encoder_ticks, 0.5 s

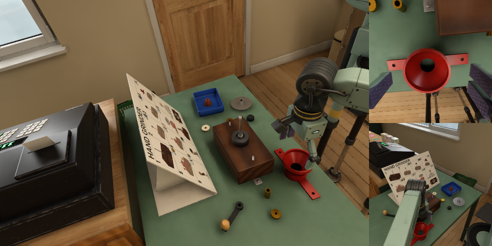R joints -77 111 61 133 55 95 -46, 520 10 107, 1 -1 -100, -28 -96 0, 106. Torso joints 557. Base. Camera 915 273 672, -23 -69 -69, -87 46 -17
1170,3312,2742,3558,2676,3124,1521,106,557,0,0,2048

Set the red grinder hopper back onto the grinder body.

1142,3310,2756,3583,2687,3107,1475,106,557,0,0,2048
